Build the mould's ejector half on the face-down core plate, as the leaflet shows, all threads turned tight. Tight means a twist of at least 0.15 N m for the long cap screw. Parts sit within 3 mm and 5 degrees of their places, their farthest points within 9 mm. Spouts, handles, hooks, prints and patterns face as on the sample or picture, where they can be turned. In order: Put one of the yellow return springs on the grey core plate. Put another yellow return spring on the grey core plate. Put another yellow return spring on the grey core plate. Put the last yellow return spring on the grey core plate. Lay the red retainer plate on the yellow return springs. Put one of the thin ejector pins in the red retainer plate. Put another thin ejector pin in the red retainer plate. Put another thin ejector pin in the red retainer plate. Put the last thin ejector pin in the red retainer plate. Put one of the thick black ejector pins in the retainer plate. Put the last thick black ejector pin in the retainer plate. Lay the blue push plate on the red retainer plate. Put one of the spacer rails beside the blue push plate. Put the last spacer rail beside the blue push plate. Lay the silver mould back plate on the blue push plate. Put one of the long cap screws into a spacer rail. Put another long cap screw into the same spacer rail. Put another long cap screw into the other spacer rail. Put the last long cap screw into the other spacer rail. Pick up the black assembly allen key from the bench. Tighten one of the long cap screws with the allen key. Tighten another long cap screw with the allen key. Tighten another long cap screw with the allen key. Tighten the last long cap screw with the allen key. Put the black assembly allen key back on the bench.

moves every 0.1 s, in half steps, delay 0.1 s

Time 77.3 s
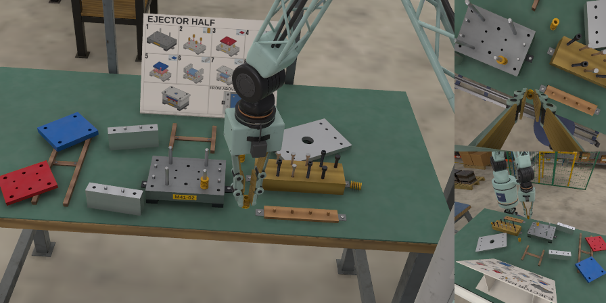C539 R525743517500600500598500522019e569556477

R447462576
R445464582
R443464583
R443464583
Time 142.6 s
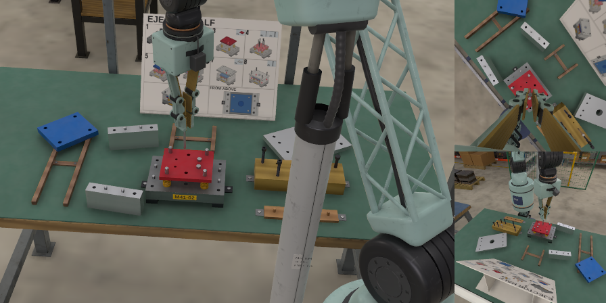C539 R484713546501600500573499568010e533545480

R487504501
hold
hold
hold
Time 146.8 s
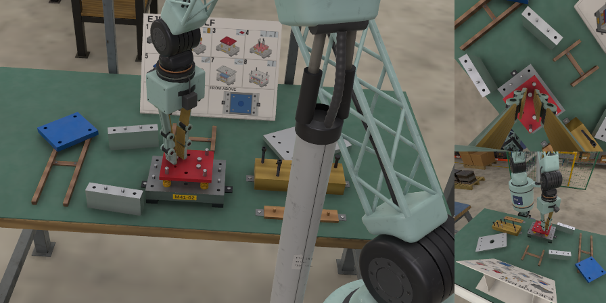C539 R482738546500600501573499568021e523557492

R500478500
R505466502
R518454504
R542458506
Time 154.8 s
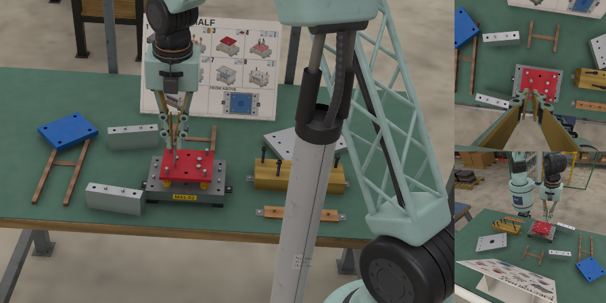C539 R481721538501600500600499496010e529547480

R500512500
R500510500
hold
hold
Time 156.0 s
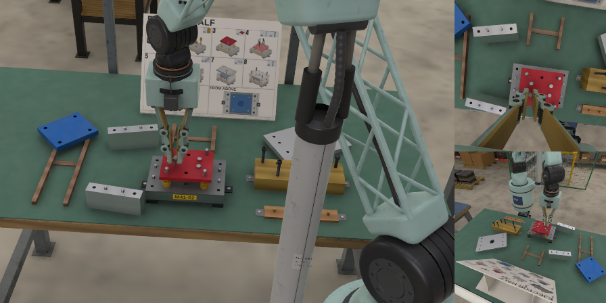C539 R481736539501600500600499496010e523554487

R500522500
R500510500
hold
hold
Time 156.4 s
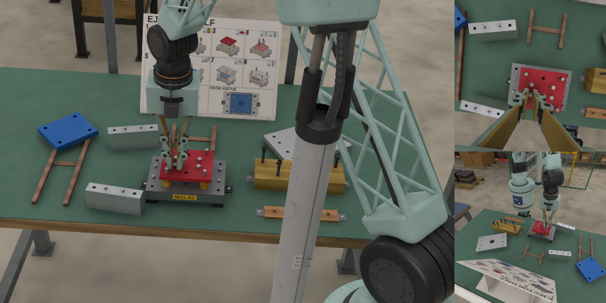C539 R481738539501600500600499496010e522555489

R500500500
hold
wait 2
R500500500500500500513
hold
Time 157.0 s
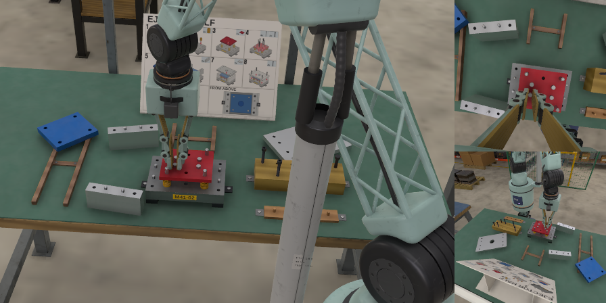C539 R481738539501600500600499496010e522555488

R503500501
hold
hold
hold
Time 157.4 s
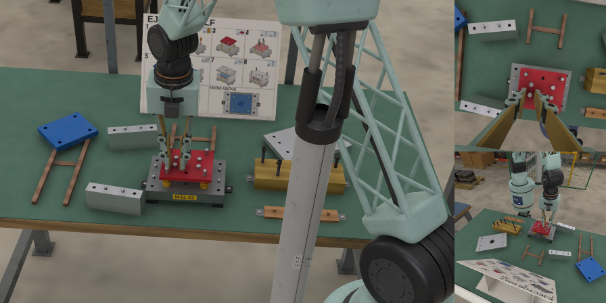C539 R482738539501600500600499496024e522555489

R500494500
R500482500
R503468501500496500500
R514454501500488500500
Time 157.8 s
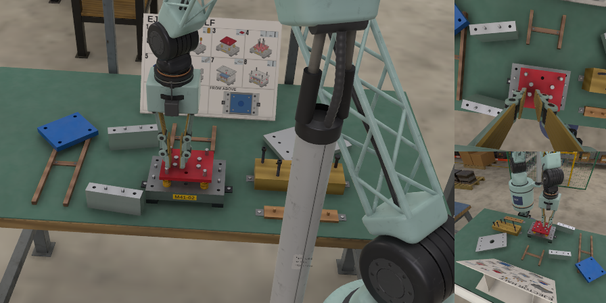C539 R482736539501600500600499496024e523554488

R536456503500478500500
R568472503500470500500
R593492505500466500500
R610502507497464499500
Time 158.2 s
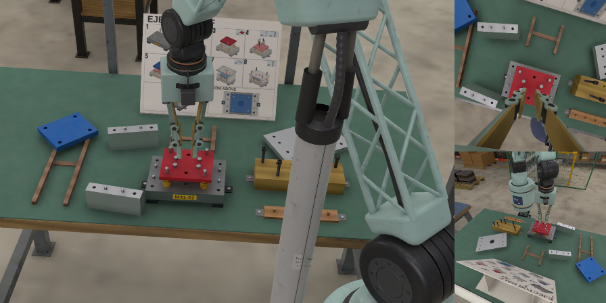C539 R494729539500600501599500516024e533547484

R617502507499462498500
R617502507499460498500
R617502507499460498500
R619502506501460497500
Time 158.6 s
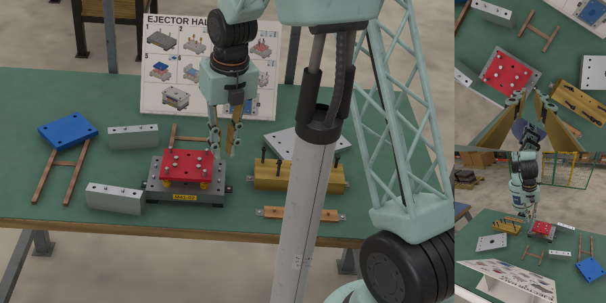C539 R518729541499600500590501543024e547544487

R619504506500460496500
R619502506500460496500
R618504509500460496500
R620504508500460496500
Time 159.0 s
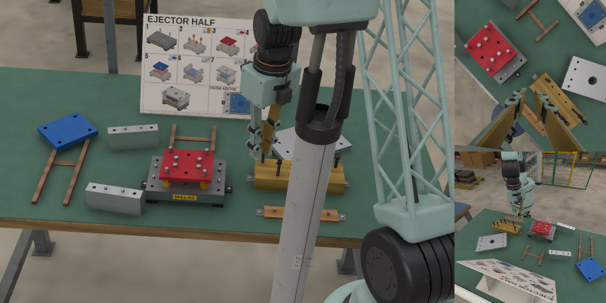C539 R542730542498600500574501567024e561542489

R619502506500458496500
R619504506502460495500
R614508507502460495500
R605514507502462495500
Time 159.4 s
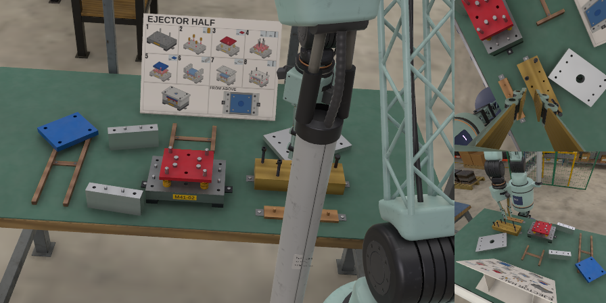C539 R566731543498600500552501586024e575541491

R586528506500466496500
R558544504500474496500
R531550503500480496500
R513540502502486495500
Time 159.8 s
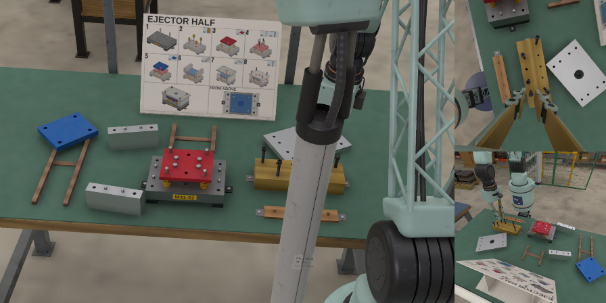C539 R579738544498600499533501594024e583545499

R502524499502492496500
hold
R500502500
R501500502499500498500
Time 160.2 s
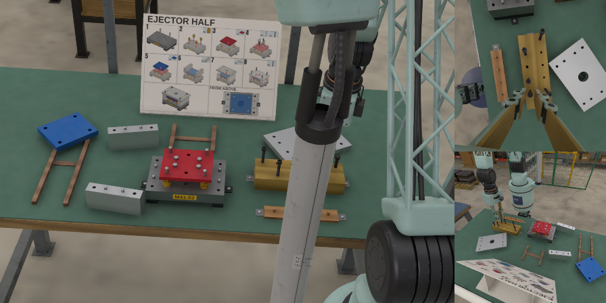C539 R579741544500600500530500595024e582547501

hold
hold
R501500497500500500483
hold
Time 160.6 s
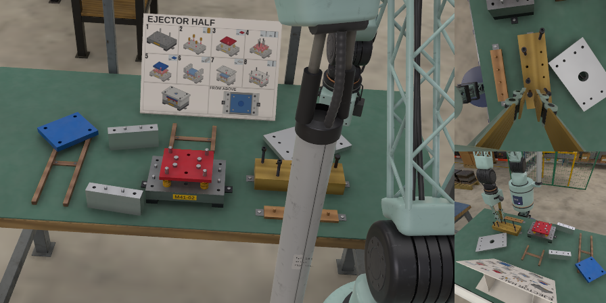C539 R579741544500600500530500596024e582547501

R500500500
hold
hold
hold
hold
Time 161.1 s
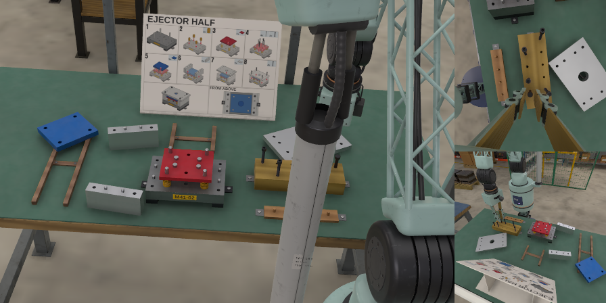C539 R579741544500600500529500596016e582547501

hold
R500496500
R500488500
R500472500
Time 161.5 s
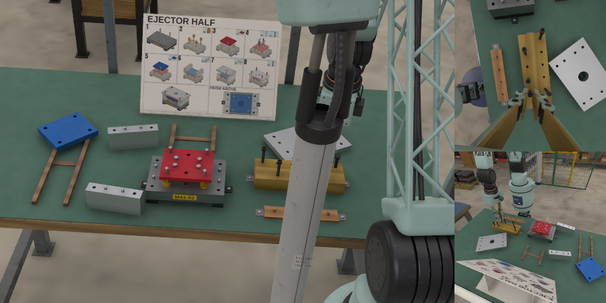C539 R579741544500600500529500596013e582546500

R500450500
R498426501
R489404501500496500500
R473394501500492500500
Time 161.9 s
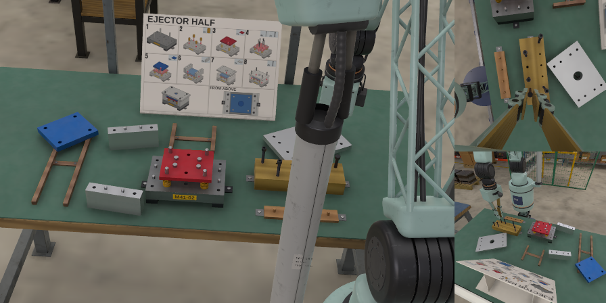C539 R579729544500600501529499596013e583538487

R446404503498492501500
R418426505497492499500
R397458508497490499500
R385480508498490501500
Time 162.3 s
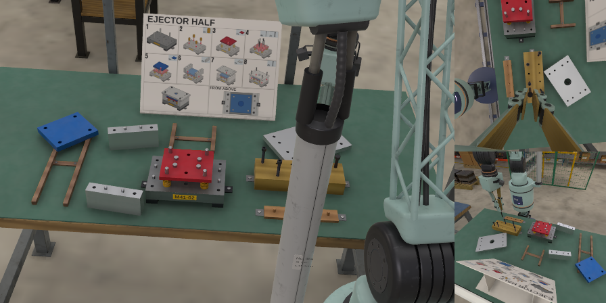C539 R567711545501600501524499597013e576532475

R380500508500492504500
R379506509498492505500
R377508510498490505500
R376508508498490505500
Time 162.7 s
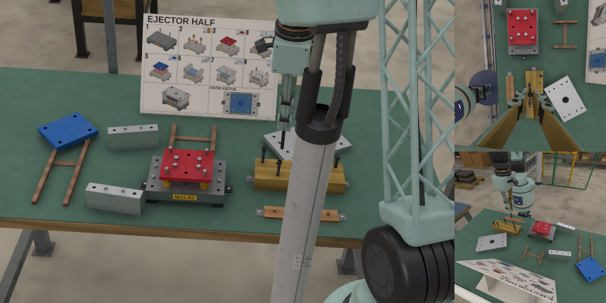C539 R546710547502600500519499598013e567534476

R378508507501490506500
R378506507501492506500
R378508507500492504500
R379508509500492504500
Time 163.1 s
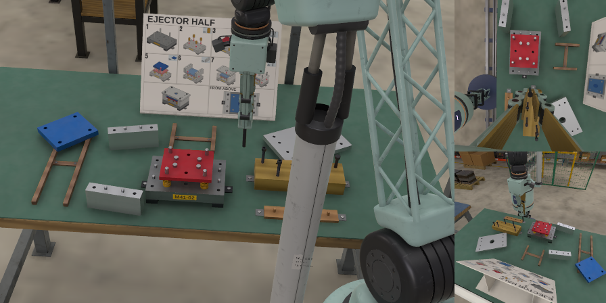C539 R522711548502600500512500599013e554538479

R385508508500492504500
R396508506500492504500
R412508506500494504500
R431506504500494504500
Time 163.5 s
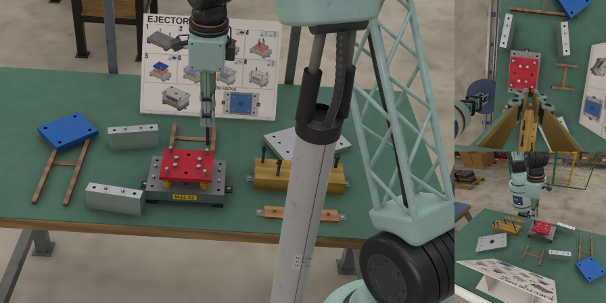C539 R499712550502600500507500600013e541543481

R455504502
R475504500
R488502500
R497500499
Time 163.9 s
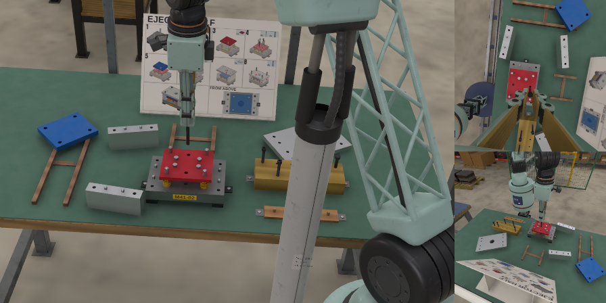C539 R488713551501600500504500600013e536545482

R500500500
hold
hold
hold
hold
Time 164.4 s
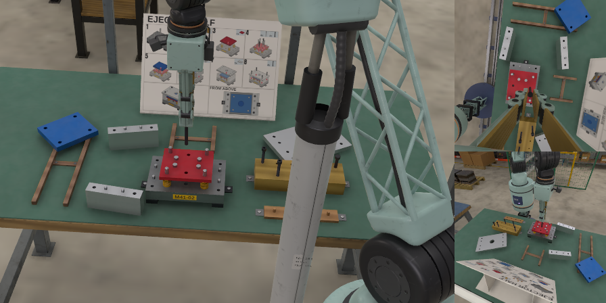C539 R488713551500600500504500600013e536545482

hold
hold
R498500501
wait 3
R502514499
R506526499
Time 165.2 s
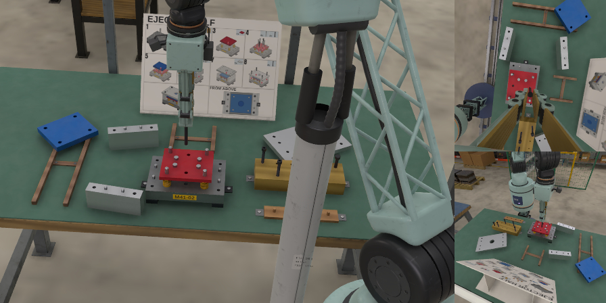C539 R488714551500600500504500600013e536545483

R507538501503500501500
R507534501
R505528502
R503520501
